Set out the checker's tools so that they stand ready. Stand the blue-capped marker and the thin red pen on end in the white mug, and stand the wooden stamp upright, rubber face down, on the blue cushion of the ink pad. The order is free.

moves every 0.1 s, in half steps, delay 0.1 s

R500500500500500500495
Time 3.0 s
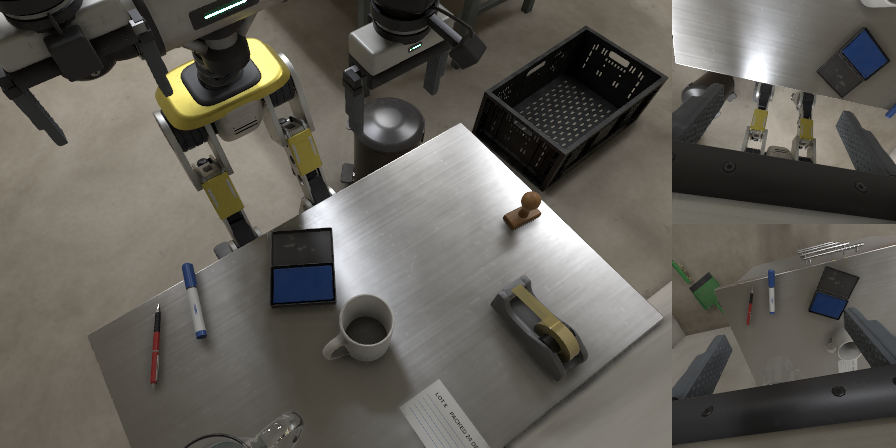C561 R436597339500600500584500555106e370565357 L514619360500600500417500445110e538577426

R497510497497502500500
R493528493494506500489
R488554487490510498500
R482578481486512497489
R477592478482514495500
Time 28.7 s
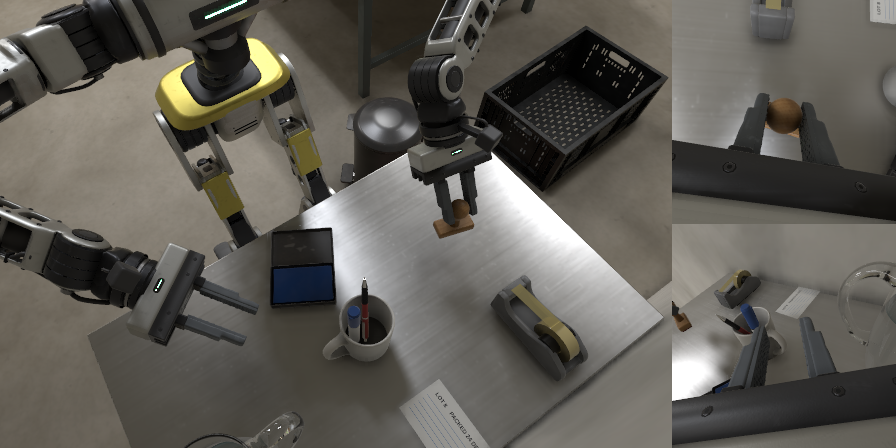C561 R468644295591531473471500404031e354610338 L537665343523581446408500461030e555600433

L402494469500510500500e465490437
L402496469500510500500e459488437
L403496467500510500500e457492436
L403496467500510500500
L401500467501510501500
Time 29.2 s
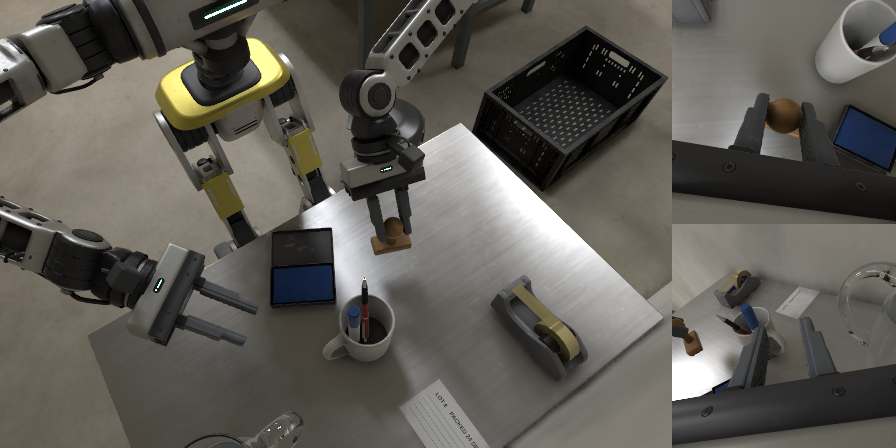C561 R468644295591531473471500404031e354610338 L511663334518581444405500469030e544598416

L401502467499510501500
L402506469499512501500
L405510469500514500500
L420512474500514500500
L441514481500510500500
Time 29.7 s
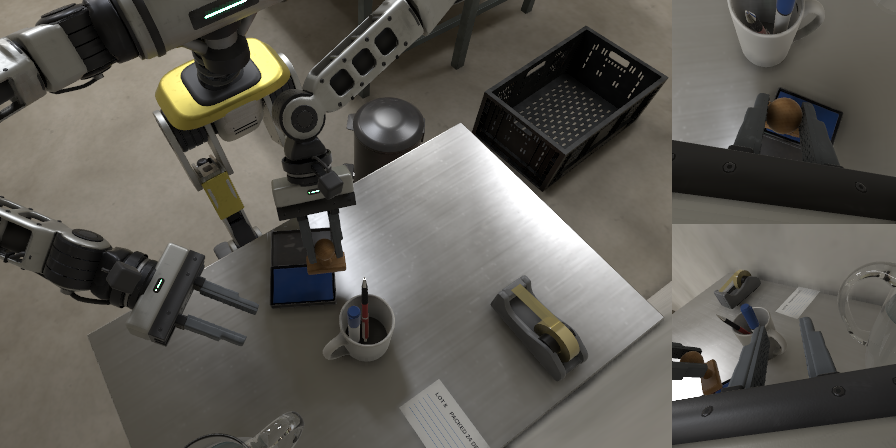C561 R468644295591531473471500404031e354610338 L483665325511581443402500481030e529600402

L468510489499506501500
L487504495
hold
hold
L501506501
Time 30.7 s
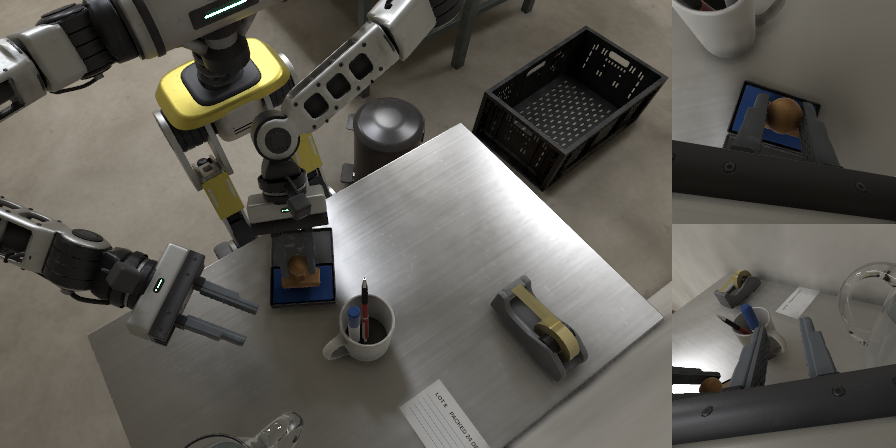C561 R468644295591531473471500404031e354611338 L479672324509581442401500483030e527604399

L500514500
L500510500
hold
L500500500500500500530
hold
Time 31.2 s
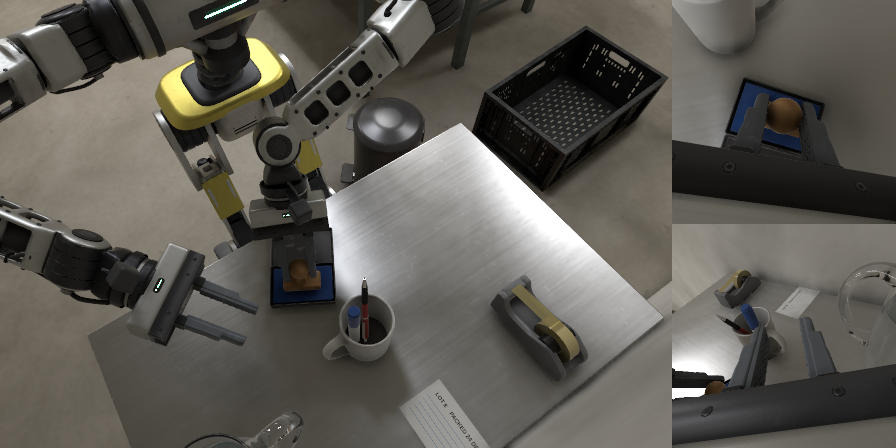C561 R468644295591531473471500404031e354611338 L479674324509581442401500483051e527605398

hold
hold
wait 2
L498486507
L497468514
L497446523
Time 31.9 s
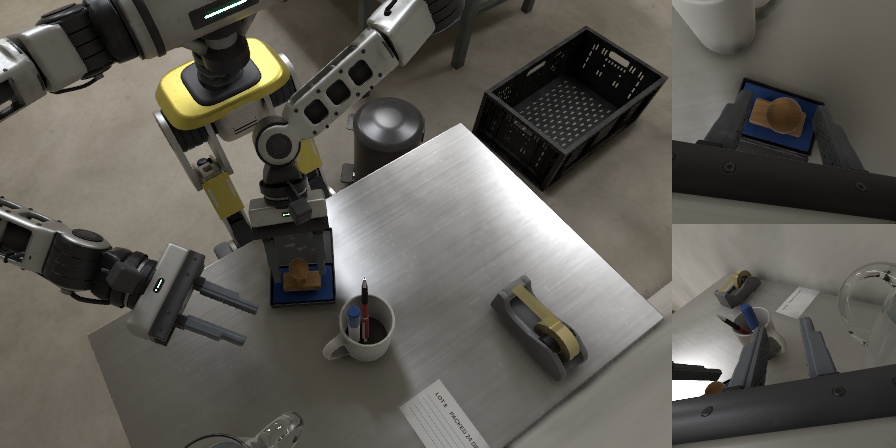C561 R468644295591531473471500404031e354611338 L479672325509581442401499484060e527603399

L496430528501500499503
L496418528e505446526
L495414527500500500506e503448527
L495414524e503454527
L495420521500500500503e502458526
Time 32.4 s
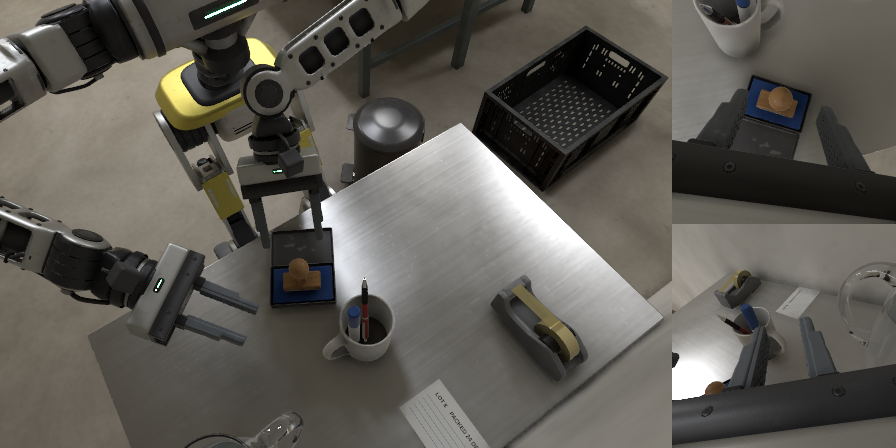C561 R468644295591531473471500404031e354611338 L477652332510581442401500484067e529590406

L498436516
L498456510
L498478504
hold
hold
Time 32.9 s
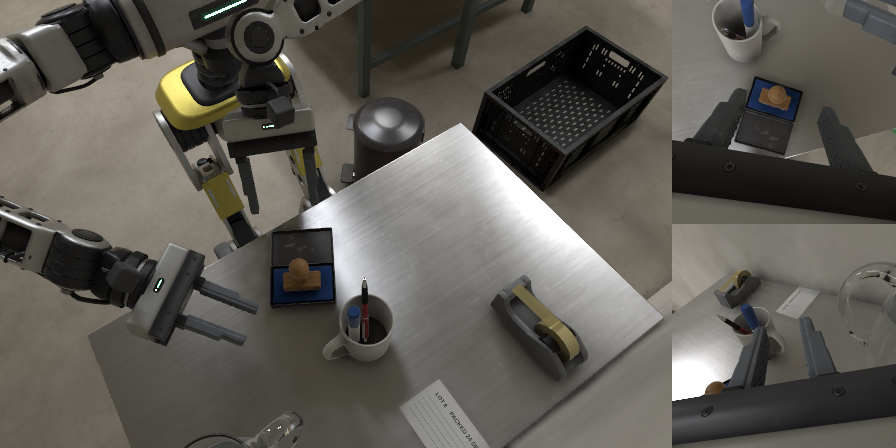C561 R468644295591531473471500404031e354611338 L477639335510581442401500484070e529585409

hold
hold
hold
hold
hold
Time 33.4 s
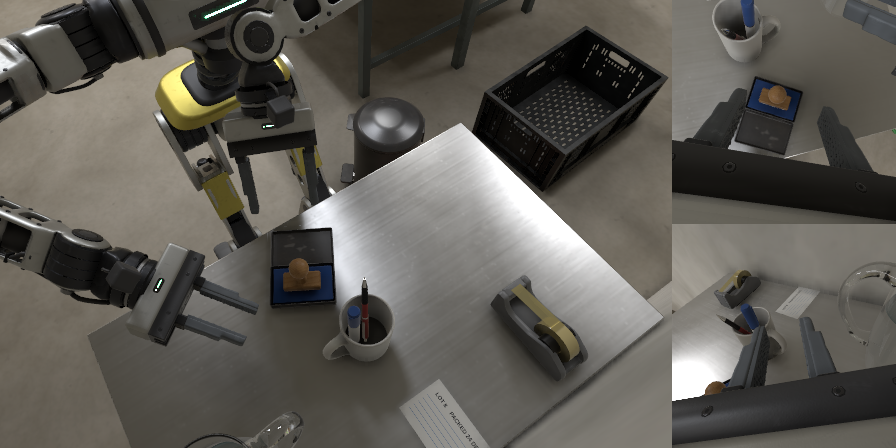C561 R468644295591531473471500404031e354611338 L477639335510581442401500484070e529585409

hold
hold
hold
hold
hold
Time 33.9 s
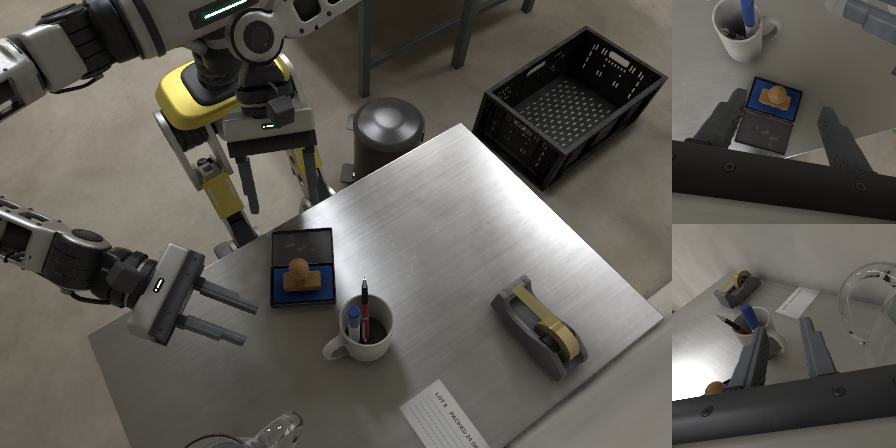C561 R468644295591531473471500404031e354611338 L477639335510581442401500484070e529585409

done
